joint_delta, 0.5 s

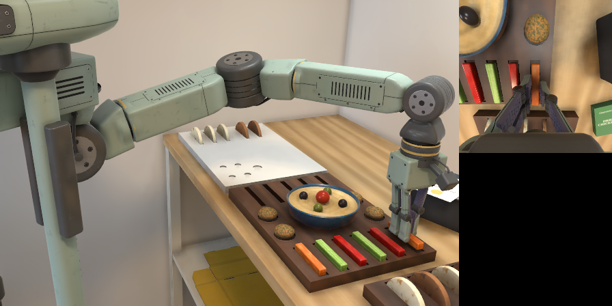R joints 21 104 93 70 75 92 31, 570 -516 48, 0 0 -100, 85 -53 0, 14. Torso joints 618. Base. Camera -270 -729 517, 74 55 -38, 60 -80 2

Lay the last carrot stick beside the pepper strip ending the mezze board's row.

R498494503503504494500507 B500500500
